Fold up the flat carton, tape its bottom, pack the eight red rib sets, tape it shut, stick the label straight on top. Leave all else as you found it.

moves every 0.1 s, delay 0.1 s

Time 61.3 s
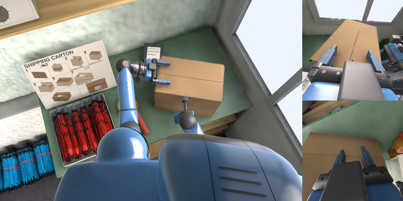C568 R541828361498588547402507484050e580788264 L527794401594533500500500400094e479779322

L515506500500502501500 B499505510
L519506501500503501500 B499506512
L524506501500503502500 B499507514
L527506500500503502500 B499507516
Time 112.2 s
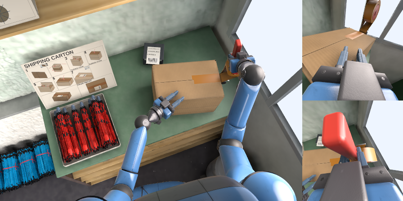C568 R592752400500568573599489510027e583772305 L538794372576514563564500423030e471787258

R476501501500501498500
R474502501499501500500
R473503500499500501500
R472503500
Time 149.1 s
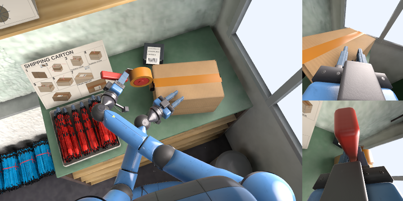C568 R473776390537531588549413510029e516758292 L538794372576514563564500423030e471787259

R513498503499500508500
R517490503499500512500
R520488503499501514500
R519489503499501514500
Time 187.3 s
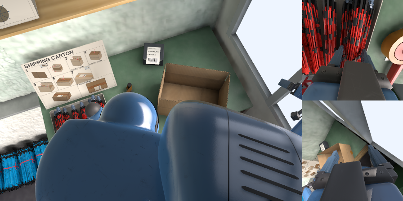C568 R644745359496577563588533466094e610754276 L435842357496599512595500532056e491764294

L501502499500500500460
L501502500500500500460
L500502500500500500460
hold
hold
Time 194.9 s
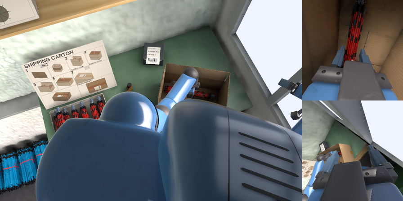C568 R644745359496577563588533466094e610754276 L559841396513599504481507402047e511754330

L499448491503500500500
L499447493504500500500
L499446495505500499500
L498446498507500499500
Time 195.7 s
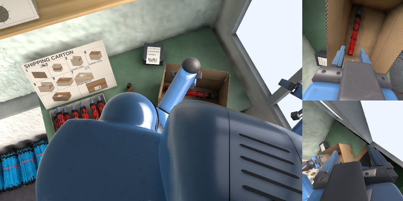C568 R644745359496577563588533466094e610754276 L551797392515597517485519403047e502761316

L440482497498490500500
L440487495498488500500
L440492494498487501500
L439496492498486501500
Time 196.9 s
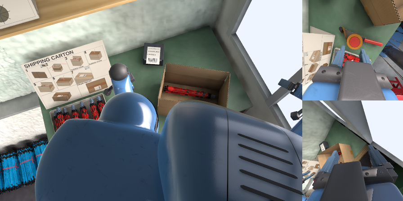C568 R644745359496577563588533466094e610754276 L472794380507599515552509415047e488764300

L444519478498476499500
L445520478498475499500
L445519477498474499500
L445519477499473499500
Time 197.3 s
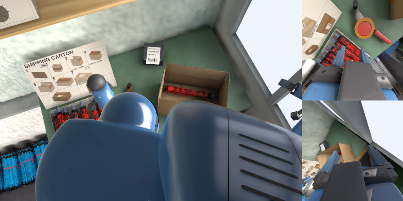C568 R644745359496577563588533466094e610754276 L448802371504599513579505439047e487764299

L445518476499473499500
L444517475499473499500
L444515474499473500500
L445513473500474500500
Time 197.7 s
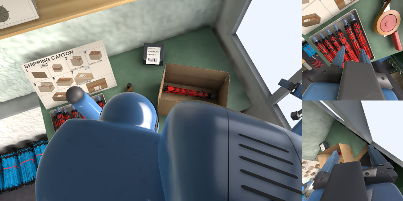C568 R644745359496577563588533466094e610754276 L423810361502599513597501476047e482764302

L448511471500475500500
L453509470500477500500
L458507471499479500500
L463505471499481500500
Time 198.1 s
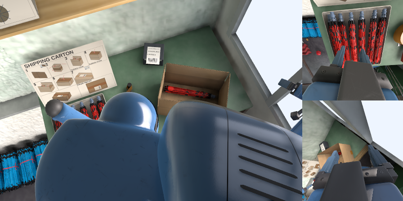C568 R644745359496577563588533466094e610754276 L401815349498599513599500513047e473762304

L472504477500486500500
L486502489500493500500
L496500497
hold
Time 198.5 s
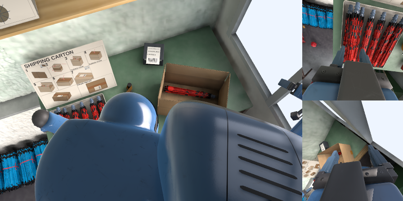C568 R644745359496577563588533466094e610754276 L389817340497599512594499533047e466760305

hold
hold
L500513502500499500509
L499527504
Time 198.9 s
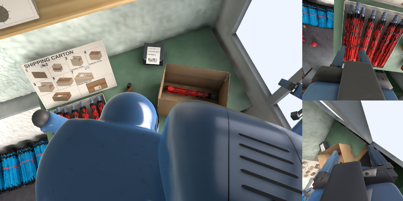C568 R644745359496577563588533466094e610754276 L389817340496599512594500533047e466760305

L499532504500499500500
L499531504500499501500
L500528502
L500526500
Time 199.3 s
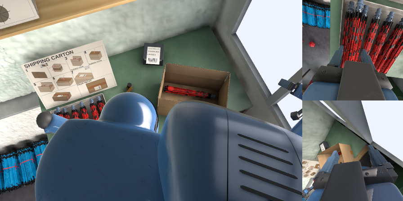C568 R644745359496577563588533466094e610754276 L389830342496599512594500535056e464760306

L500525500
L500523500
L500514500
hold
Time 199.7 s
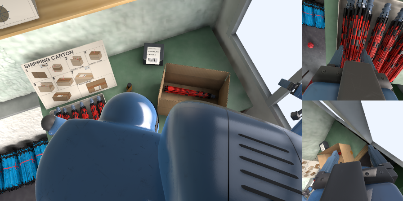C568 R644745359496577563588533466094e610754276 L389842342496599512594500535056e462759307

hold
L500501500500500500460
L500501500500500500460
L500501500500500500460
L500501500500500500460
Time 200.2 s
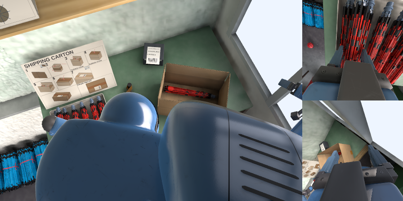C568 R644745359496577563588533466094e610754276 L389842342496599512594500535050e462759307

L500501500500500500490
L500501500500500500490
L500501500500500500490
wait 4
L500486500
L500471500
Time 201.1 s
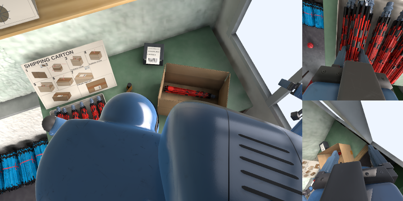C568 R644745359496577563588533466094e610754276 L389842342496599512594500535041e462759307

L500464499
L503466501500501499500
L517474510500507499500
L534482519500515499500
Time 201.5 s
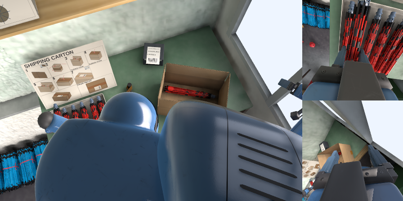C568 R644745359496577563588533466094e610754276 L389830342495599512594500535041e465760305

L545486525501520500500
L551486528502523500500
L553483526503523500500
L553480524503523501500
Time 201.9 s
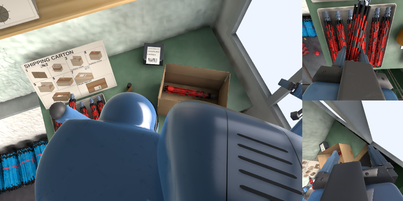C568 R644745359496577563588533466094e610754276 L408821352499599513600500507041e477763303

L553478522503522501500
L553477521503522501500
L553476519503521501500
L553476518503520501500
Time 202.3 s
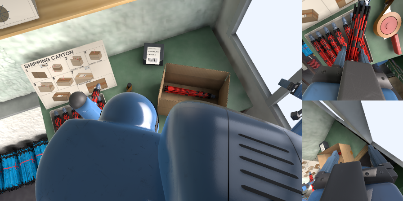C568 R644745359496577563588533466094e610754276 L431811362502598517596503473041e488764297

L554476517502520501500
L554476516502519501500
L554477515503518502500
L556479514503518502500
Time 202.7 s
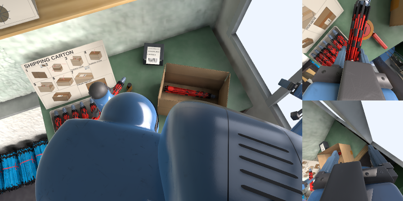C568 R644745359496577563588533466094e610754276 L455801369504598520584507446041e492764291

L556480514502518501500
L557481513502517501500
L558484512502517501500
L559486512503517501500
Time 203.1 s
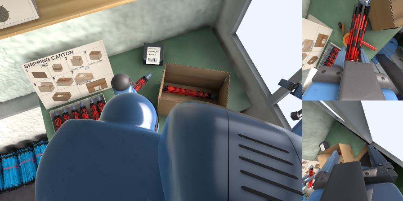C568 R644745359496577563588533466094e610754276 L480792375506597521566512426041e491764289

L560488511503517501500
L560491510502517502500
L561494509502518502500
L561496508503520501500
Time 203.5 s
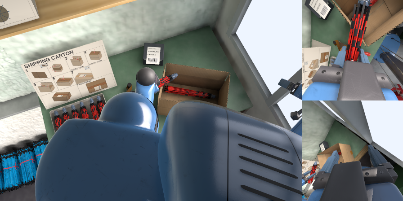C568 R644745359496577563588533466094e610754276 L507787379509597523544517412041e489764294

L562498506503522501500
L557500505502522502500
L535500503501514501500
L512500501
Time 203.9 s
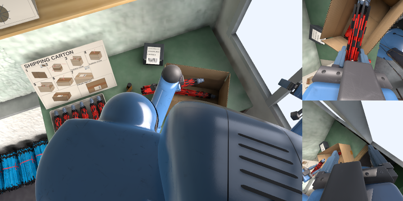C568 R644745359496577563588533466094e610754276 L533786381513596523513522403041e493764303

L501500500
hold
hold
hold
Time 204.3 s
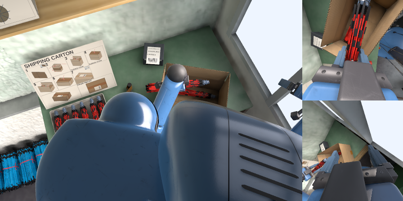C568 R644745359496577563588533466094e610754276 L536786381514596523509522403041e494764304

L519503501501511502500
L537506502502522503500
L542509504502519502500
L539513506501511501500
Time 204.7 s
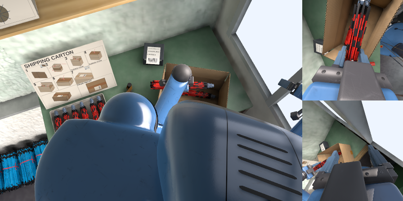C568 R644745359496577563588533466094e610754276 L544787381515596522492523403041e496763307

L530518505499505501500
L519525503498502500500
L508532501496500500500
L502537500494500501500
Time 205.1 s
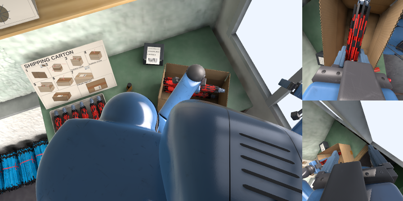C568 R644745359496577563588533466094e610754276 L558796383516597519482522404041e502762311

L500542500493500501500
L499546499493500501500
L499547498493499501500
L499546497492499501500
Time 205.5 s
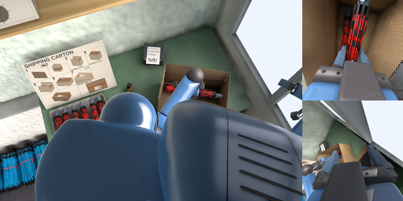C568 R644745359496577563588533466094e610754276 L558815383514599509481511402041e503761314

L499546496491500501500
L499544496492500501500
L499537497495500501500
L499529497498500501500
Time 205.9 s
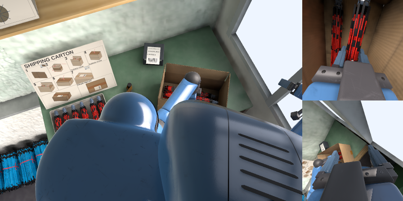C568 R644745359496577563588533466094e610754276 L558836382512599495482498402041e507759320

L499524497499500501500
L500520500
L502512511501500500500
L504503522503500499500
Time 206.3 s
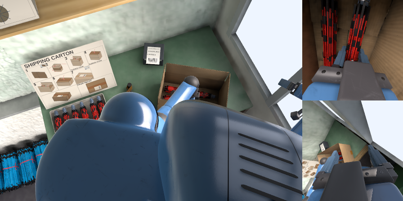C568 R644745359496577563588533466094e610754276 L558848381511599493482495402041e510756326

L504500524504500499500
L503500520
L501499509
L499498496499500500500
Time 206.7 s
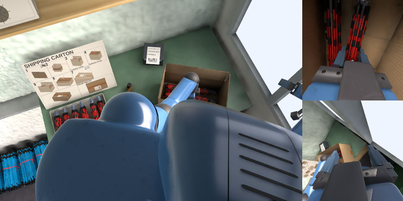C568 R644745359496577563588533466094e610754276 L559850390512599497481499402041e515752334

L497499482496500501500
L495499473493500502500
L494500470492500501500
L495500472493500501500
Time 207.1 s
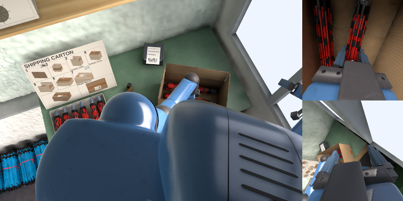C568 R644745359496577563588533466094e610754276 L558849384510599491482493402041e513754331

L498500483496500501500
hold
L500499500499500500500
hold
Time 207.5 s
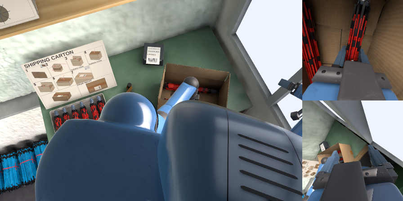C568 R644745359496577563588533466094e610754276 L557849376509598485482487403041e511756327

L499500500500500500510
L499500500500500500506
hold
hold
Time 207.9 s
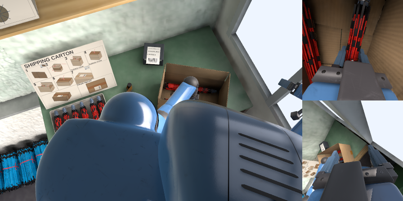C568 R644745359496577563588533466094e610754276 L557850376510598484482486403041e511756327

hold
hold
L501496500
L501476504503500500500
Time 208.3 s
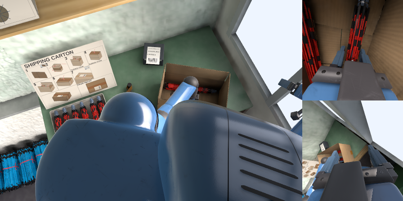C568 R644745359496577563588533466094e610754276 L557850377510598484482486403047e511756327

L501455507506500499500
L501447509510500498500
L501446511513500498500
L502446510513500498500
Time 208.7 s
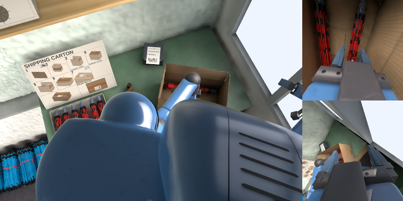C568 R644745359496577563588533466094e610754276 L557833380511599493482495402047e506759319

L502446509512500498500
L500447506511499498500
L494450502509496499500
L476460498505486499500
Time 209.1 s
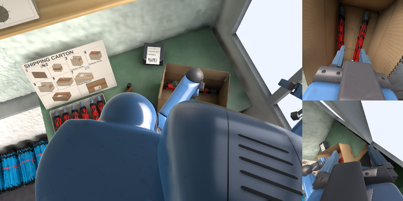C568 R644745359496577563588533466094e610754276 L558809383515598512483515403047e502762312

L458471495501475499500
L447477494500471500500
L442479494500470501500
L440482494499470501500
